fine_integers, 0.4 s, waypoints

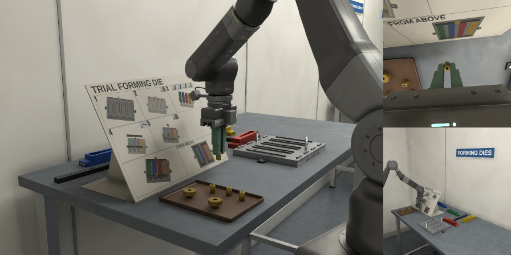R 568 -77 73, 0 1 -100, 24 -97 -1, 12. Base. Camera -199 645 358, 76 -62 -21, -63 -77 0
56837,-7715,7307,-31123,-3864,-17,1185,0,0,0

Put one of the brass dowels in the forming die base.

60248,-19287,7693,-31190,-3871,-18,0,-3,2,0
